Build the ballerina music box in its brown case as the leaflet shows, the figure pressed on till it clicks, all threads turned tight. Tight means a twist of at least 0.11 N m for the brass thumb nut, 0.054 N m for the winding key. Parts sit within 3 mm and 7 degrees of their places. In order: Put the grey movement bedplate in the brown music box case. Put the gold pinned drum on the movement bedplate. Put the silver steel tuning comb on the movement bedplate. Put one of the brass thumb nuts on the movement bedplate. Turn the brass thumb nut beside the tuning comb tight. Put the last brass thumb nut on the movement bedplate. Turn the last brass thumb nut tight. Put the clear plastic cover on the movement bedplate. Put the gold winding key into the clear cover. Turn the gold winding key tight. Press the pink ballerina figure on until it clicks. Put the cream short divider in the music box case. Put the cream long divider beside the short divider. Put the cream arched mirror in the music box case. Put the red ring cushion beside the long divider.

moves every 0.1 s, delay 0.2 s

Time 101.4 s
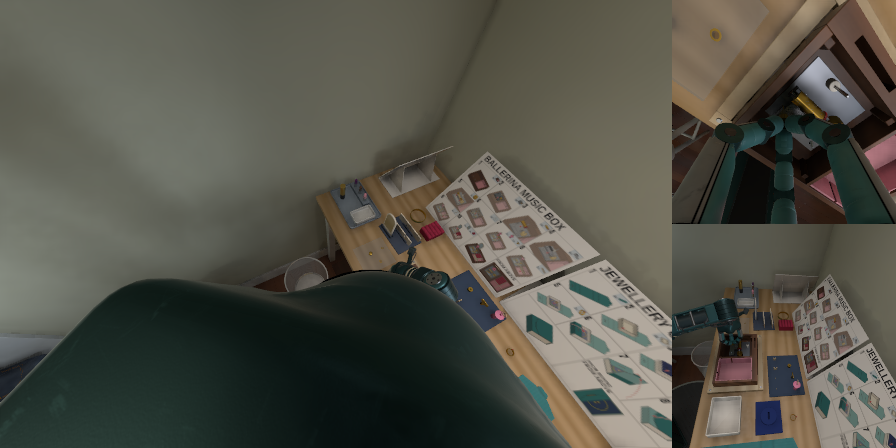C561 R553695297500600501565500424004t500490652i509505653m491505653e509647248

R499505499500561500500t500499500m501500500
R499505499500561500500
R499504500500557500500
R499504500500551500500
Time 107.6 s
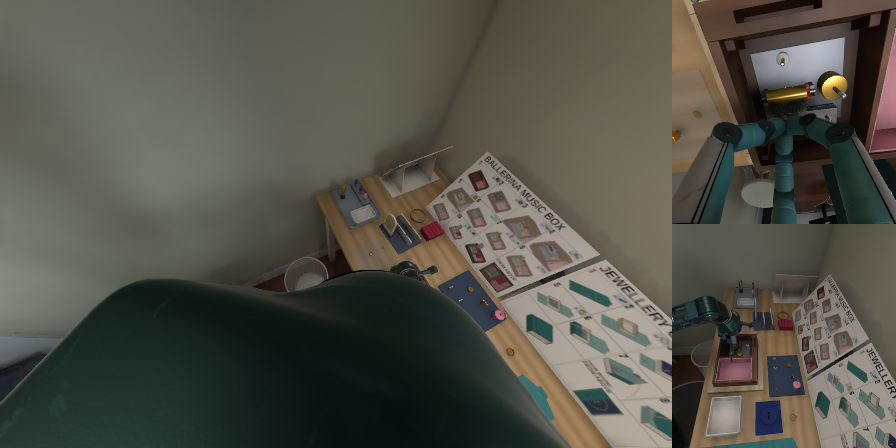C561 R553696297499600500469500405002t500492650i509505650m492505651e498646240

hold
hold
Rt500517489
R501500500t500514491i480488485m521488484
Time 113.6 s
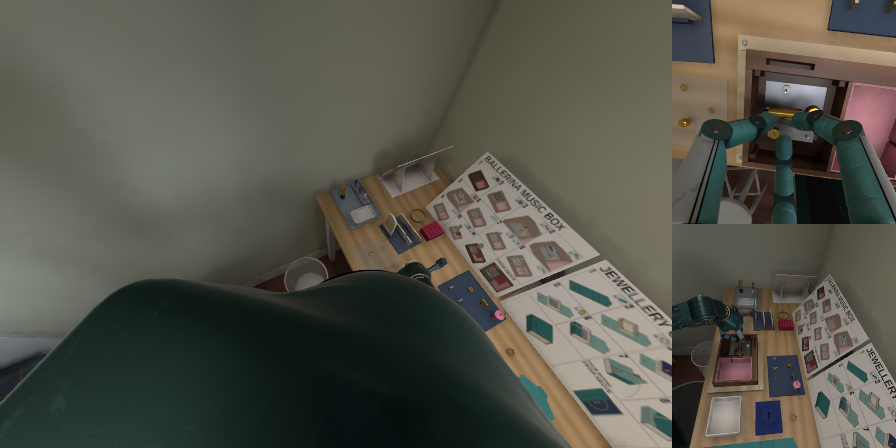C561 R563685298519597517504517402020t500482652i516509652m484509652e496646241

R553499500501499488500
R554501501497499494500
R555503501494499499500
R553506501492499504500
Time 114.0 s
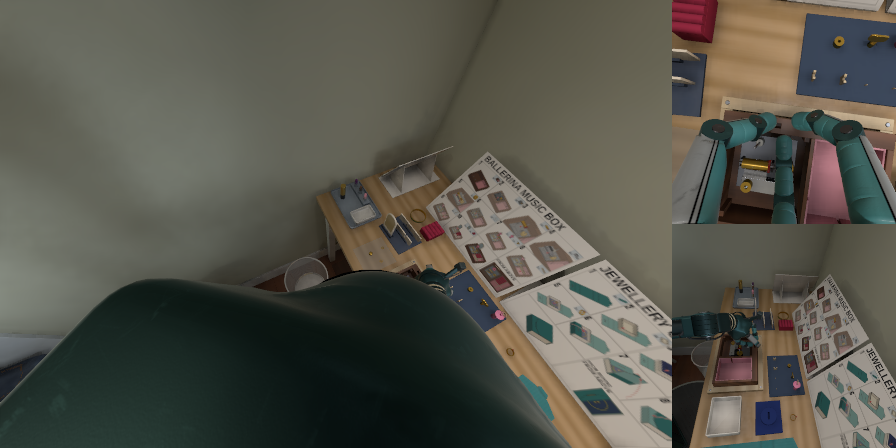C561 R583684297541587527510525404020t500482652i516509652m484509652e500647245

R550507501490499512500
R545508502488499518500
R539509501487500521500
R534511501488500521500
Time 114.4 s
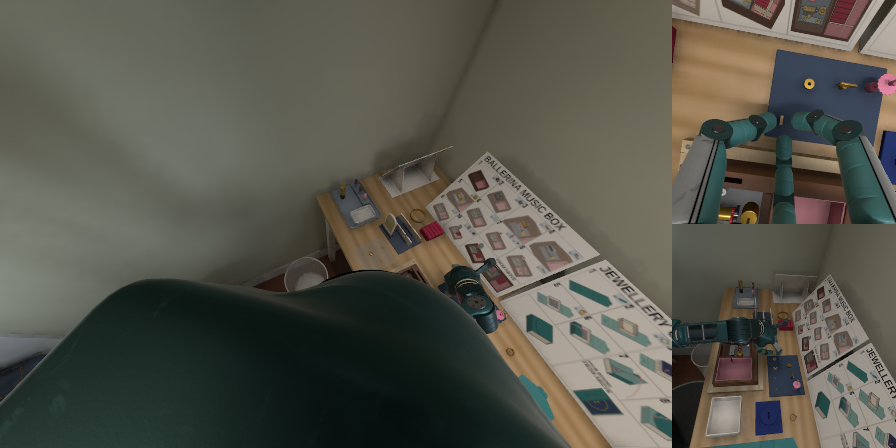C561 R605686298535592519511516402020t500482652i516509652m484509652e524645252

R527513501491500518500
R520514501494500514500
R510509500497500508500
hold
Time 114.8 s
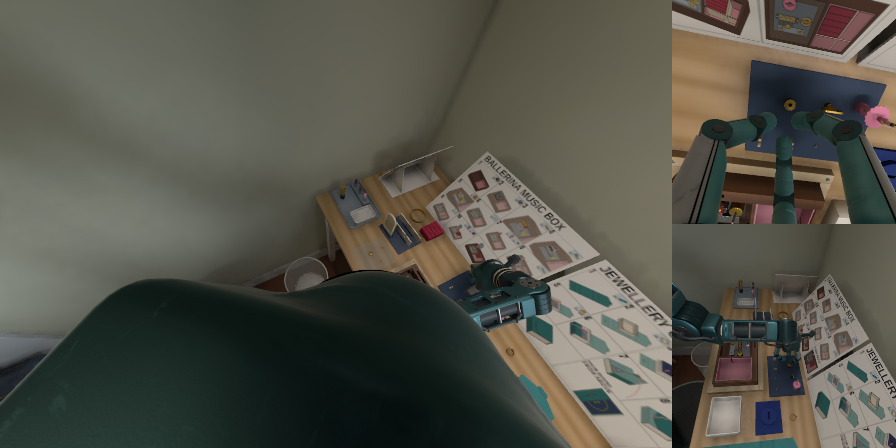C561 R619691298507600503509502400020t500482652i516509652m484509652e553633260

R499501500
hold
hold
R499508499
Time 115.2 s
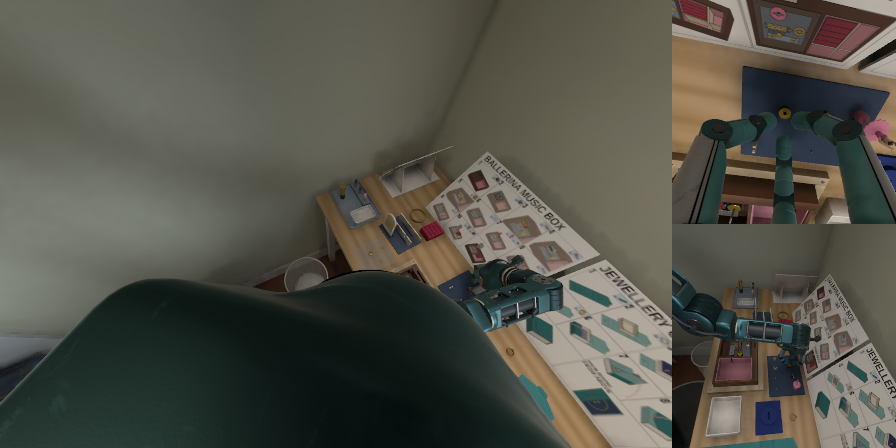C561 R622693298500600500509500400020t500482652i516509652m484509652e561627262

R499515498499500500500
R499516497
R500513499
R500511499
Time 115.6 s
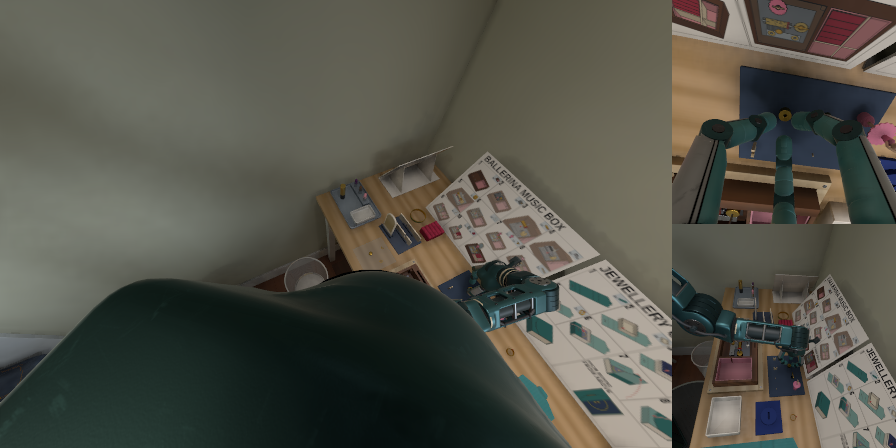C561 R621697297499600500509500400020t500482652i516509652m484509652e561627262

R500508500
R500504500
hold
hold
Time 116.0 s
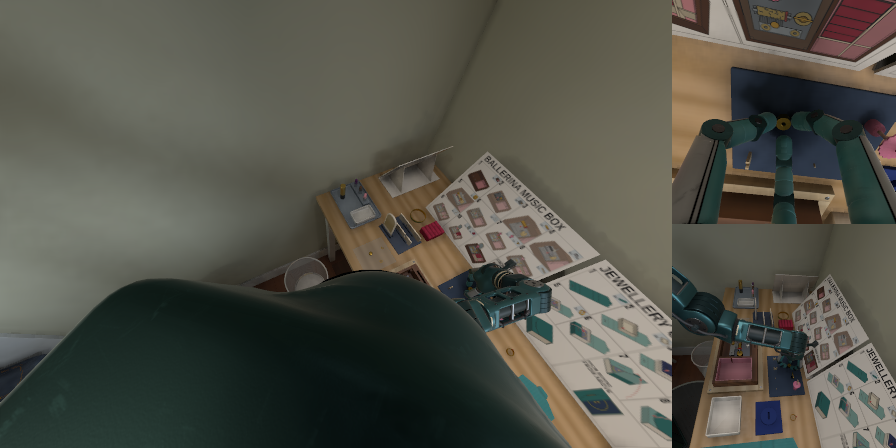C561 R621701297500600499509499400020t500482652i516509652m484509652e562626262

R500500500
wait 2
Rt500502500i498499500m502499500
Rt500504500i496498500m504498500
hold
Rt500504500i496498500m504498500
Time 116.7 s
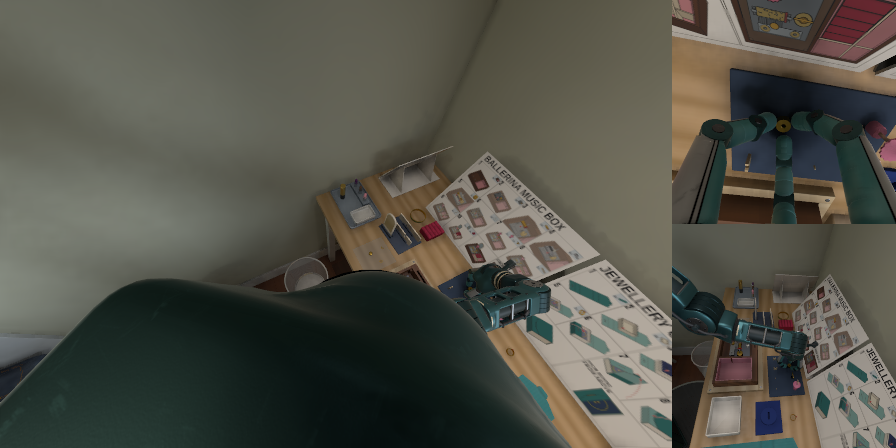C561 R621702297500600499509499400019t500482652i516509652m484509652e562625263

Rt500499500i499500500m504498500
Rm504498500
Rt500503499i496498498m503498498
Rt500509496i489494494m509495494
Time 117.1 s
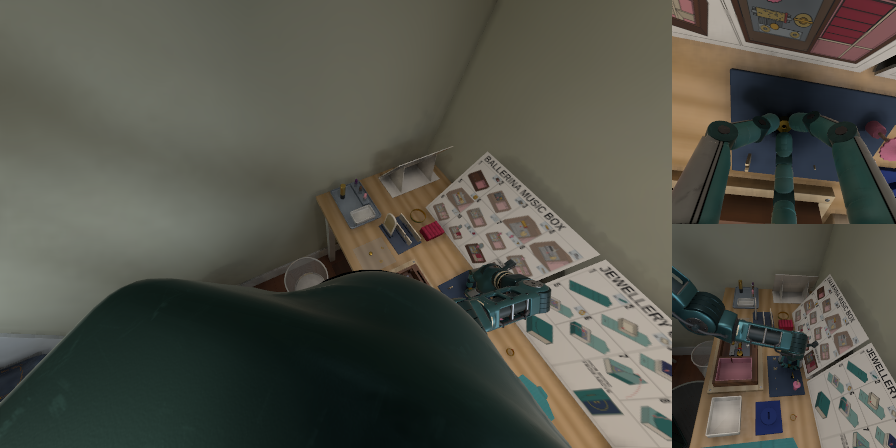C561 R622702297500600499509499400013t500485652i513508653m488507653e562625263

Rt500510496i488493493m510494493
Rt500509496i487493493m510494494
Rt500504498i493496497m504498498
hold
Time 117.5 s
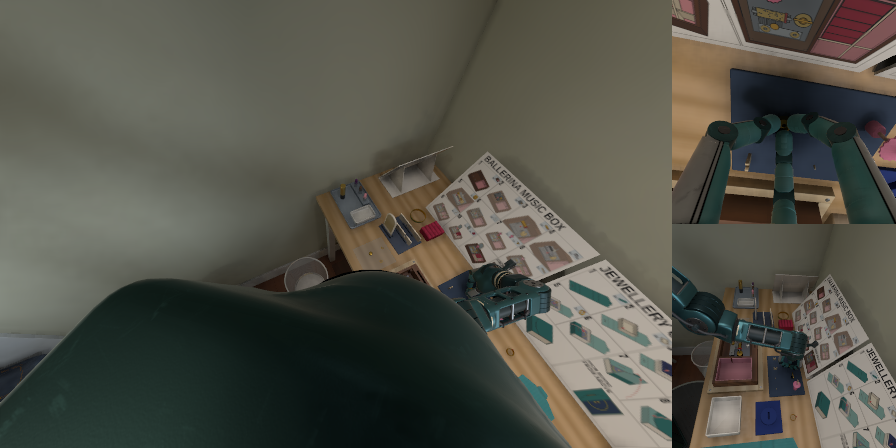C561 R622701297500600499509499400005t500488651i510506651m492504650e562625263

Rt500501500i494497497m504497498
Rt500502499i493496496m506497497
Rt500503499i492496496m507496496
Rt500504498i491495495
Ri490494494m509495495
Rt500505497i489494493m510494494
Rt500506497i488493493m511494493
Rt500507497i487493492m512493493
Rt500508496i486492491m513493492
Ri485491490m514492491
Rt500509495m514492490
hold
R499501500500500499500
R498490500502500495500
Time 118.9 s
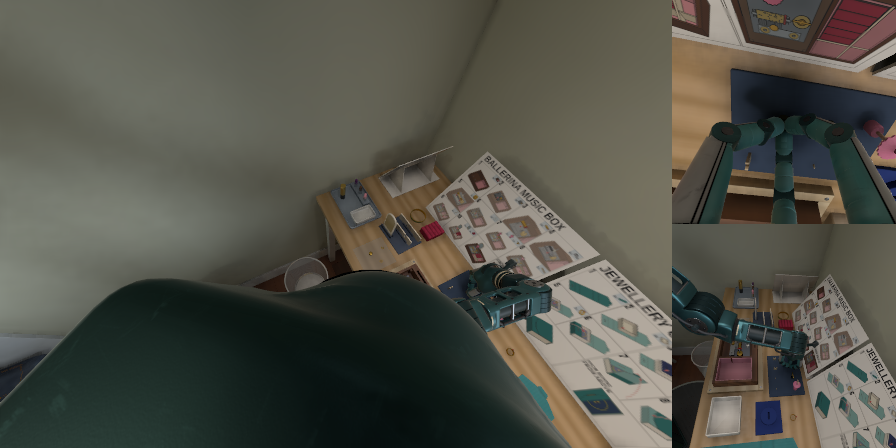C561 R622701297500600499509499400002t500491650i509505651m492504650e562625263

R495478499504499491500
R490473497507499485500
R484476496509500480500
R478480495511500477500
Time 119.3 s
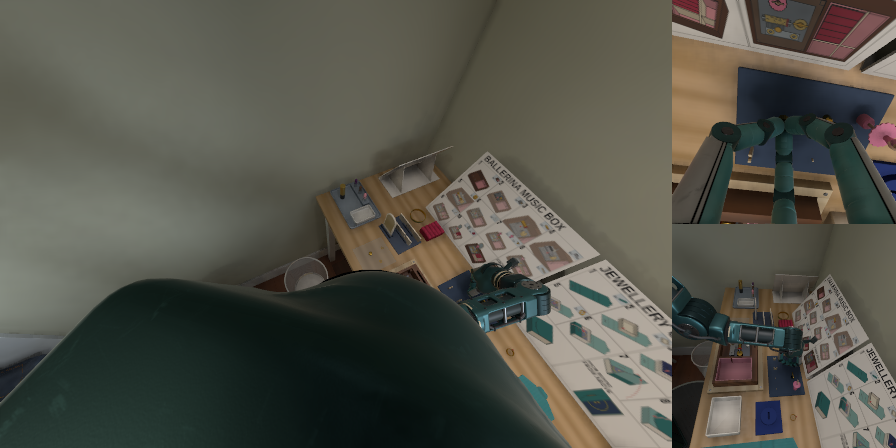C561 R620695297509600503510502401002t500491650i509505651m492504650e555631260

R475483495511499477500
R469486494511499477500
R463488493511499478500
R455489491508498485500
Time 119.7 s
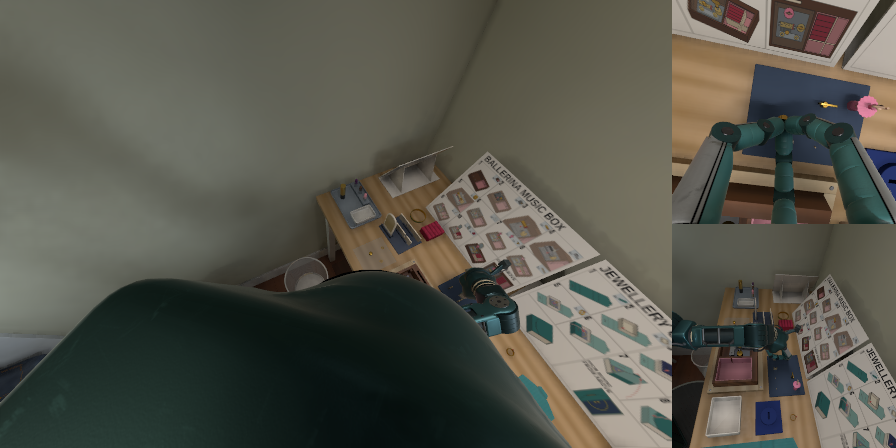C561 R613687295539590518513514402002t500491650i509505651m492504650e532643253

R450490490505498492500
R448494490503498498500
R449498491501497502500
R452501492497497509500
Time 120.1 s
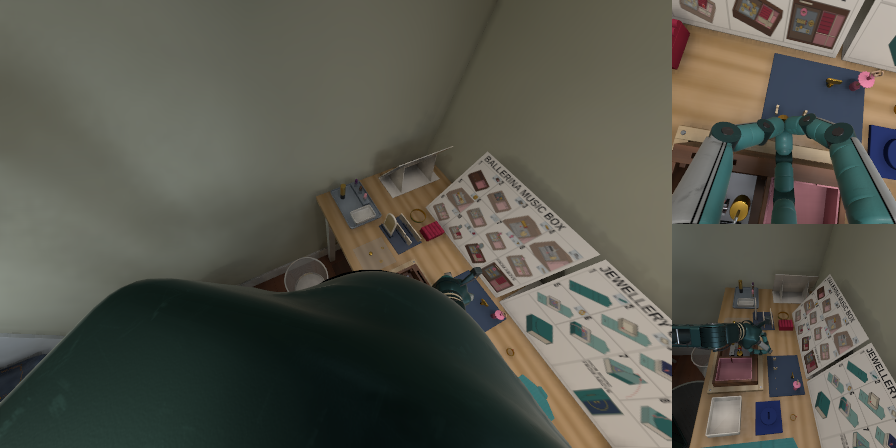C561 R594682292554579528519521404002t500491650i509505651m492504650e504647247

R456503493493498516500
R464504495490498521500
R471505495488499523500
R475506496486499523500
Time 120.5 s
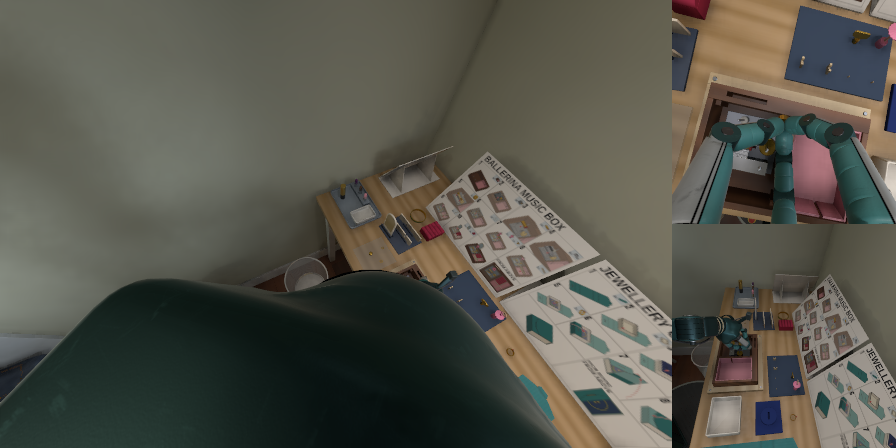C561 R574683289541588525519519404002t500491650i508505651m493504650e490645244

R476507497486500522500
R478508497487500519500
R481509497490500515500
R489507498494500509500
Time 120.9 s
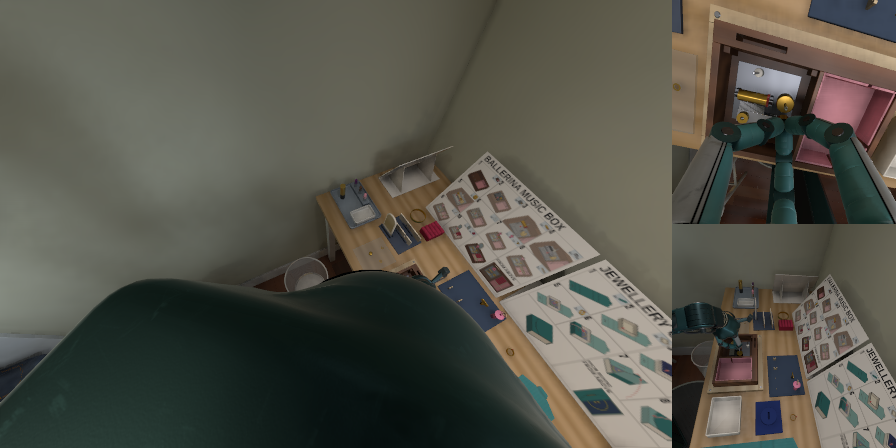C561 R562686286511599507516506401002t500491650i508505651m493504650e497646244

R496503499
hold
hold
hold
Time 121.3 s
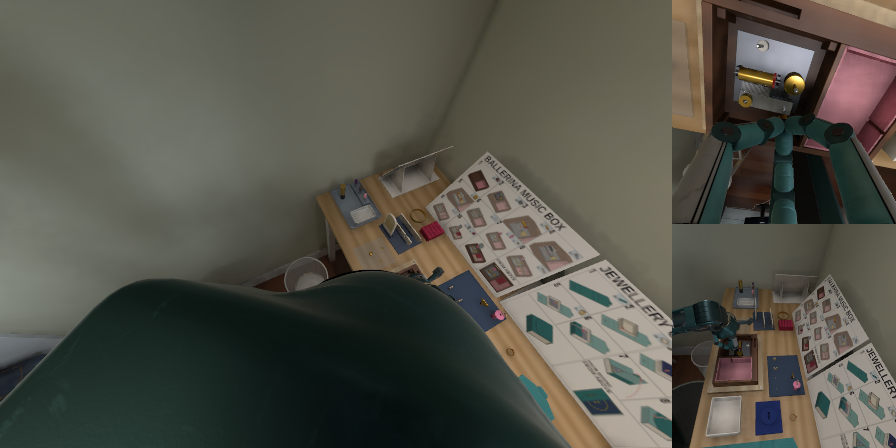C561 R558688285500600500515500401002t500491650i508505651m493504650e501647245

R501502501
R501504501
R501505501
R501505501
R501505501
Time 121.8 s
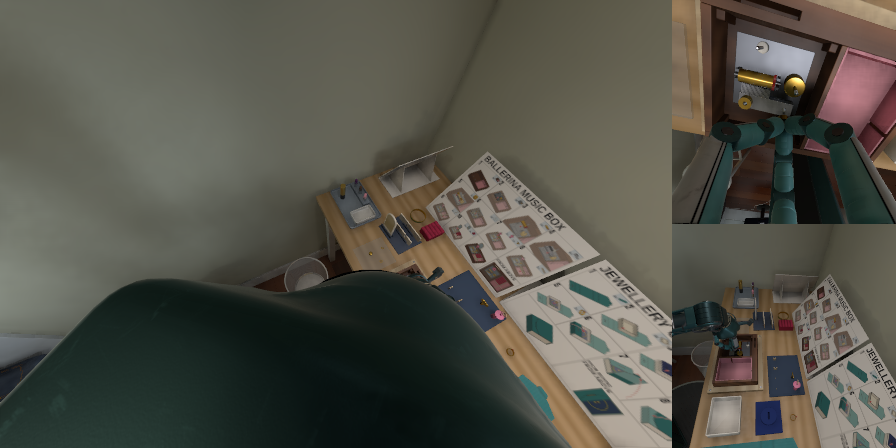C561 R558689286500600500516500401002t500491650i508505651m493504650e501647245

R501505500
R500505500
R500505500
R500505500
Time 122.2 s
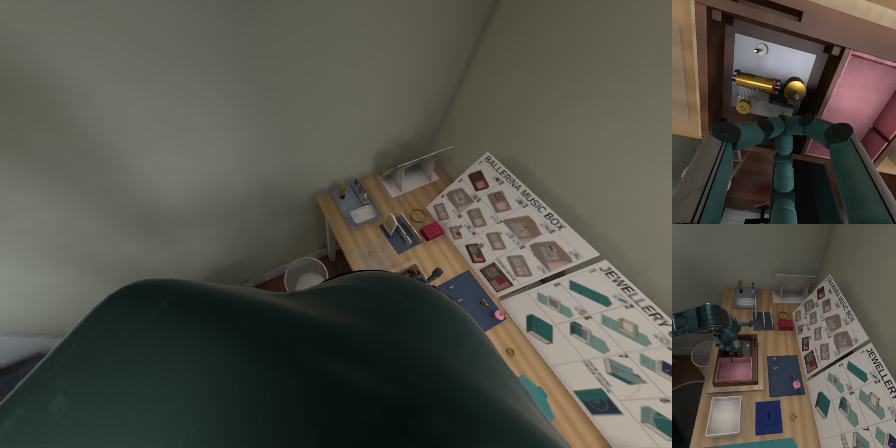C561 R558692286500600500516500401002t500491650i508505651m493504650e501647245

R500505500
R500505500
R500505500
R500500500
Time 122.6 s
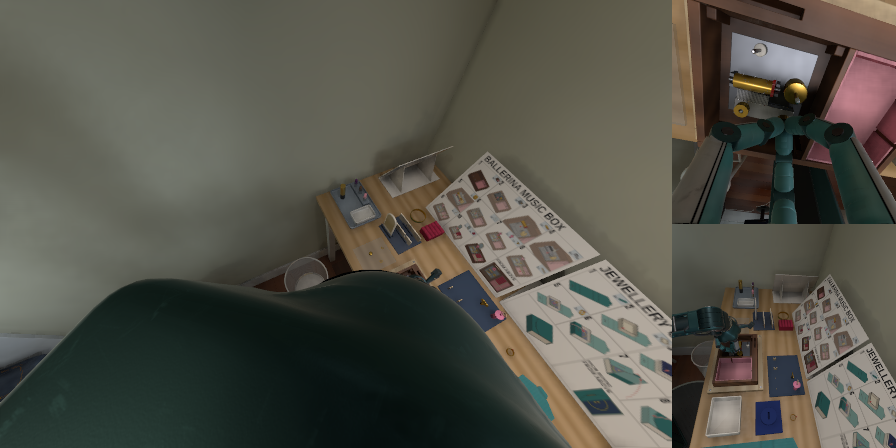C561 R558694286500600500515500401002t500491650i508505651m493504650e501647244

hold
hold
hold
hold
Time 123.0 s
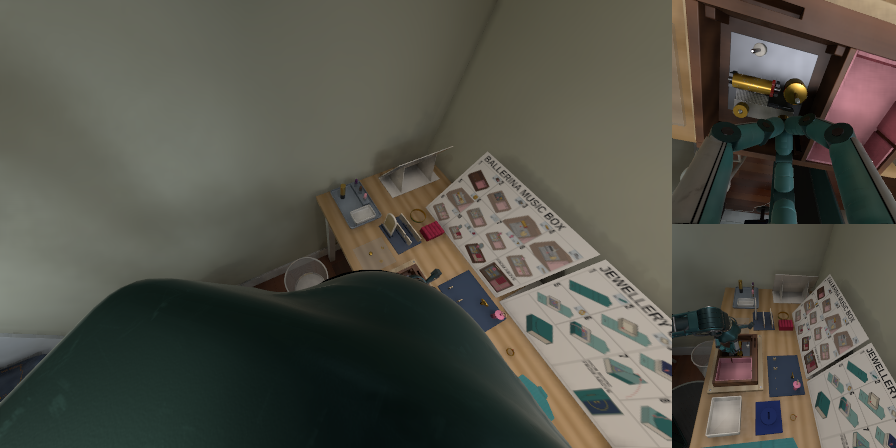C561 R558694286500600500516500401002t500491650i508505651m492504650e501647244

hold
R499500500
R499500499
hold
hold
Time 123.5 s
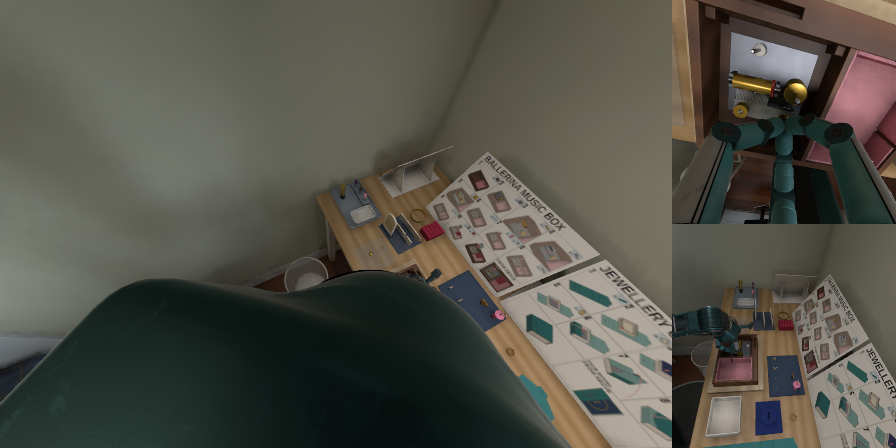C561 R558694286500600500516500401002t500491650i508505651m493504650e500647244

R501500500
R501500501
hold
R500501502
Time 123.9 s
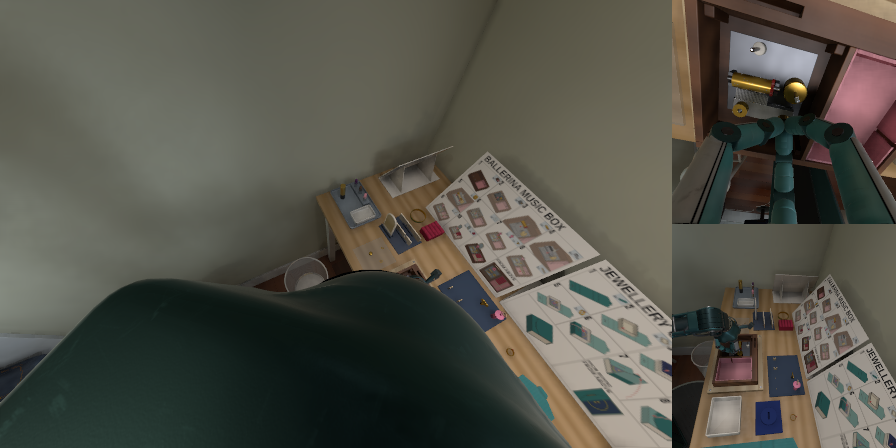C561 R559694286500600500516500401002t500491650i508505651m493504650e500647244

R499501501
hold
R498501501
R498501500500500501500
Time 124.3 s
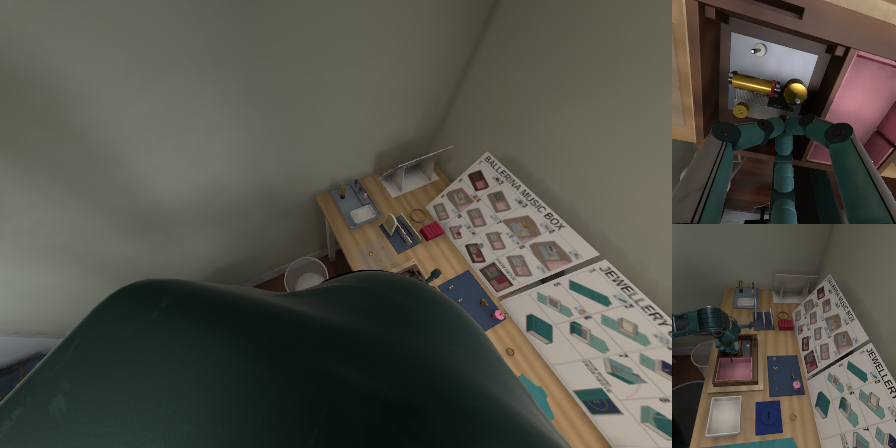C561 R558694286500600500516500401002t500491650i508505651m492504650e501647245

hold
R499501499
hold
R499501500
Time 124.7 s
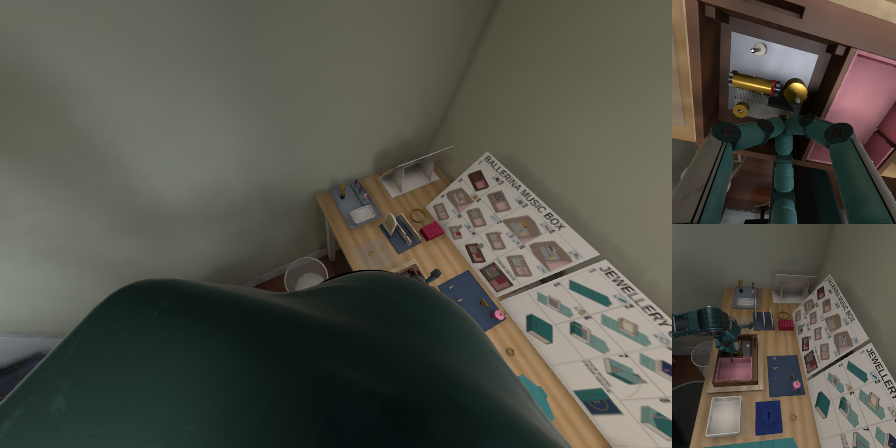C561 R558694286500600500515500401002t500491650i508505651m493504650e500647244

hold
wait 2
R499501501
R499503501500501500500
R499503501
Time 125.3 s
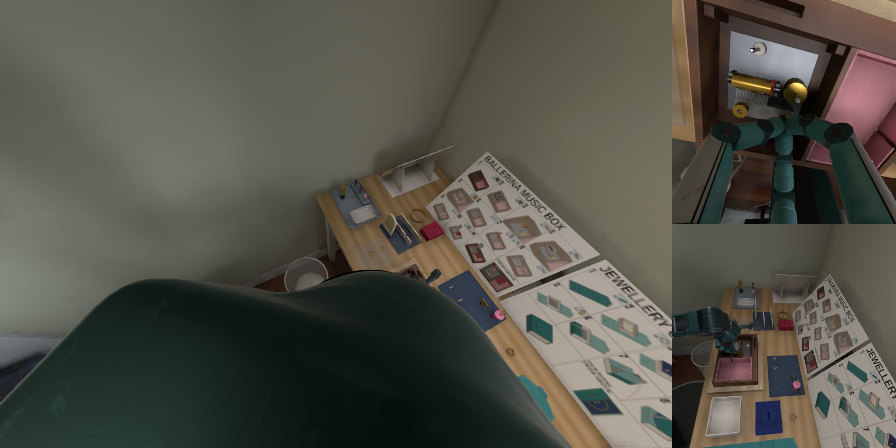C561 R558694286500600500515500401002t500491650i508505651m493504650e500647244

R499503501
R499504501
R499504501
hold
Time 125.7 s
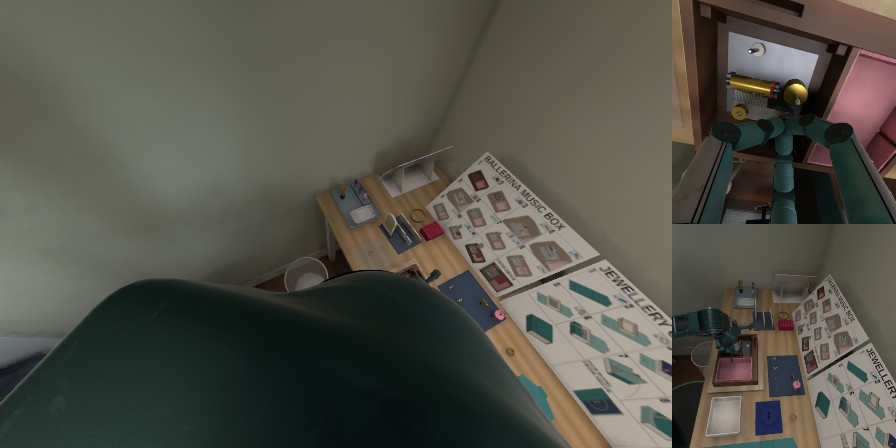C561 R558695286500600500515500401002t500491650i508505651m493504650e500647244

R499500501
hold
hold
hold
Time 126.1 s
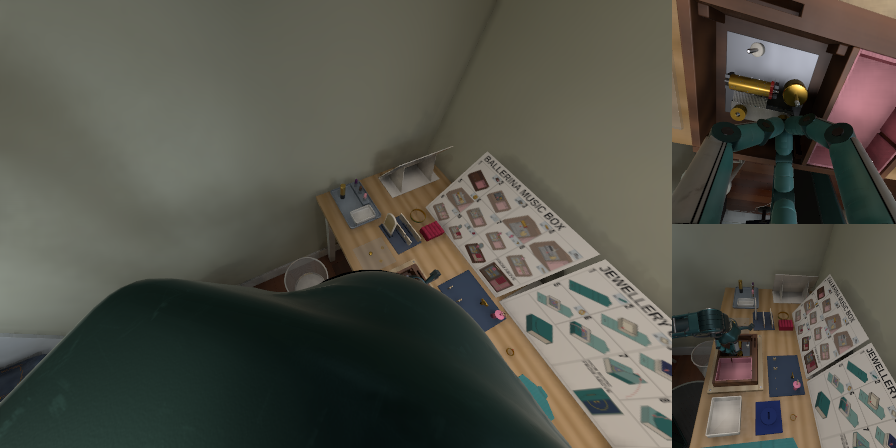C561 R558695286500600500515500401002t500491650i508505651m492504650e500647244

hold
hold
R499501501500524500500
R498502501500547500500
R498502501501555500500
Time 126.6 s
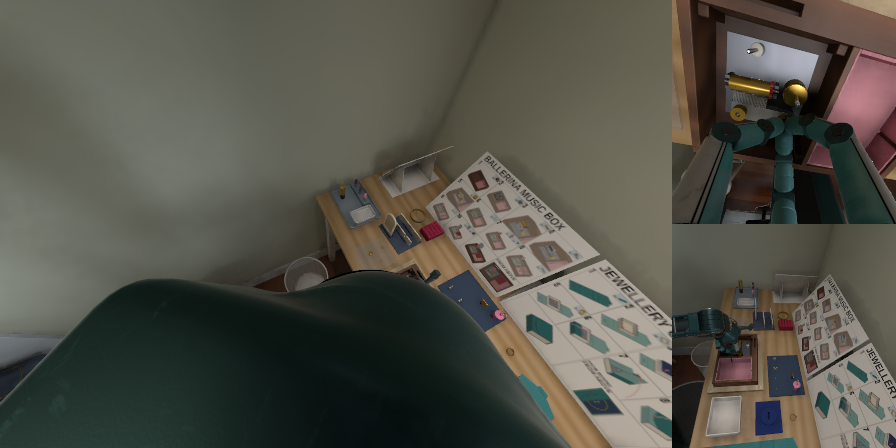C561 R558695286500600500512500401002t500491650i508505651m492504650e500647244

R499502501501553500500
R499501501501539500500
R499501501500519500500
hold
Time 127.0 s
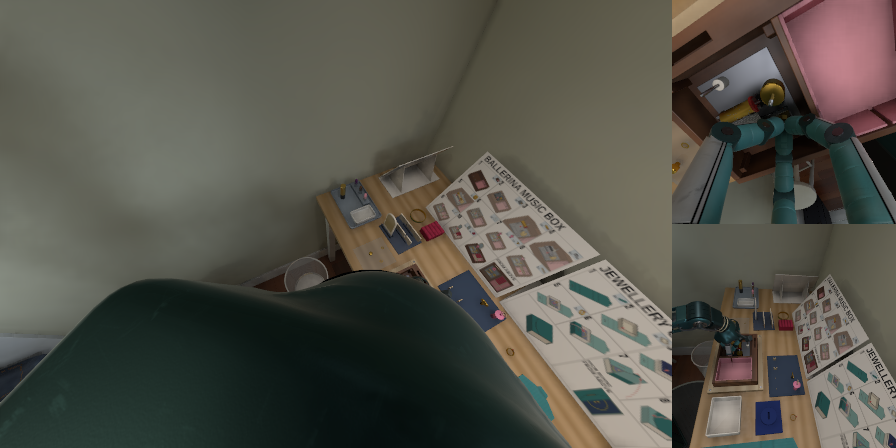C561 R558695286500600500441500419002t500491650i508505651m493504650e492645239

R500501501
hold
Rt500508496i487492492m512493492
Rt500501499i495497497m504498497
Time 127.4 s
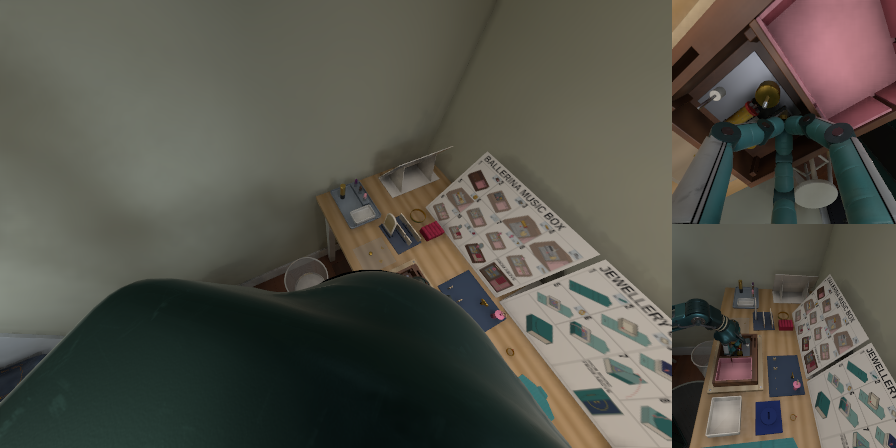C561 R558695286500600500434500425002t500491650i508505651m493504650e492645237

R500498501t500495502i503502501m496502502
R500494501t500493503i506503502m494504503
R501493501t500493503i507504502m493504503
Rt500496501i504502501
Rt500499500m498501500
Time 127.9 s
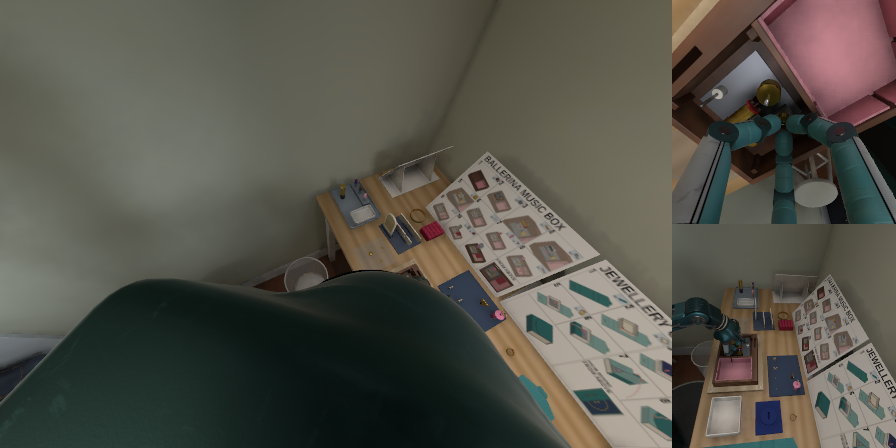C561 R558694286500600500434500425010t500486652i512507652m489506652e492645237

hold
R500500500t500501500m501499500
R500500500500490500500t500506500i496498500m504497500
R500500500500474500500
R500500500500464500500i496498500m504498500
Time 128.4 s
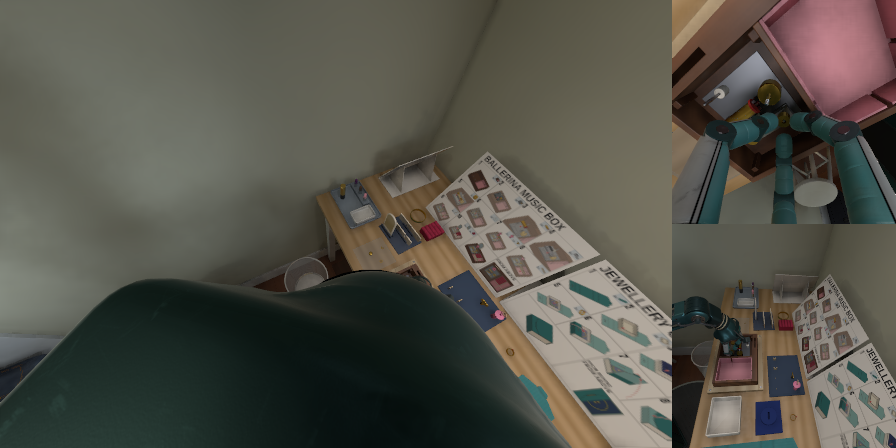C561 R558694286500600500435500424015t500484653i514508652m486508653e492645237

R500500500500460500500t500503499i497498499m504498499
R501500500501459500500t500506497i493496496m508495496
R501501500501459500500t500500499i499499500m501500500
R501501500500470500500t500499501
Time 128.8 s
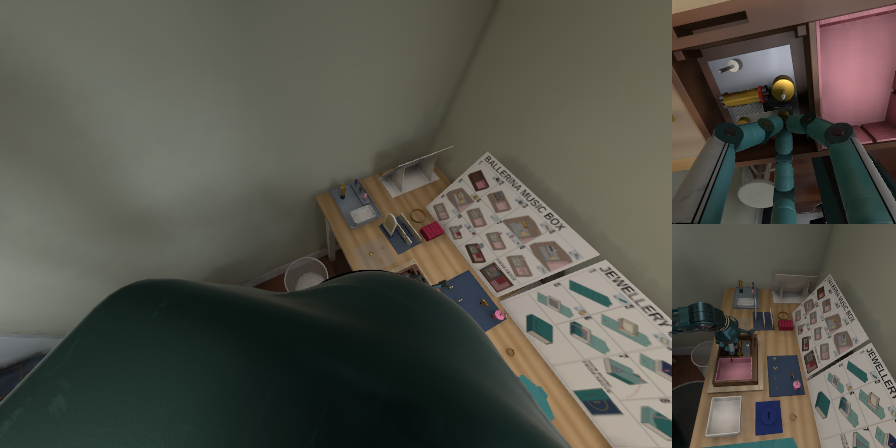C561 R558694286500600500481500402004t500490652i510506652m491505652e495646241

R501501500500486500500t500498501
R500502500
R499505500
R499505500499515501500
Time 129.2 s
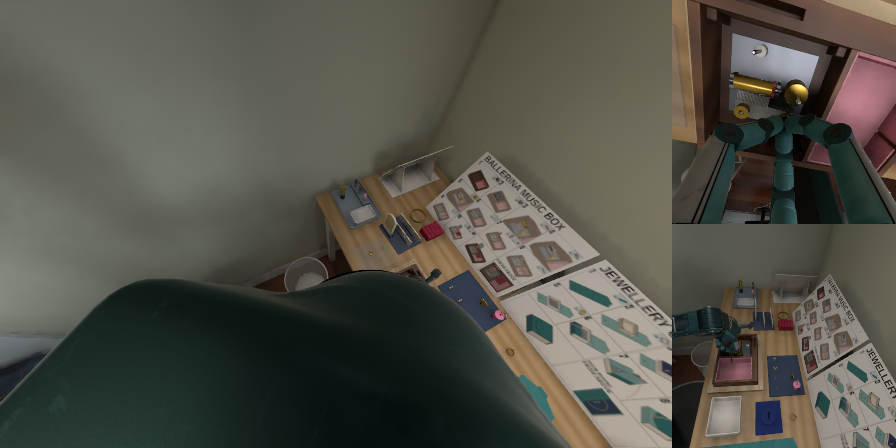C561 R558694286500600501516501401004t500490652i509505652m492505652e500647244

R500504500499539501500
R499503500500553500500
R498503500500554500500i501501502
R498502500500540500500i502501502
